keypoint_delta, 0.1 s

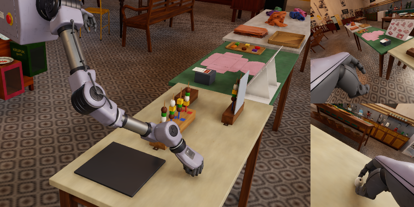R 196 837 1147, 6 97 23, 93 3 -36, 11, tips 15 28 125, 22 65 126, 5 43 74, -11 40 66, -27 38 60. L -352 524 2071, 28 93 -25, -56 -6 -82, 18, tips 15 -24 124, 22 -69 126, 5 -44 74, -11 -40 66, -27 -38 59. Base. Camera 857, 2 43 90, 100 -6 0

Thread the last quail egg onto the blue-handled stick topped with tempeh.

R500500500510500496490500504t501508498i499490497m500500497r500500497l500500497 L500500500497500496502500504t500500500i500500500m500500500r500500500l500500500 B500500500
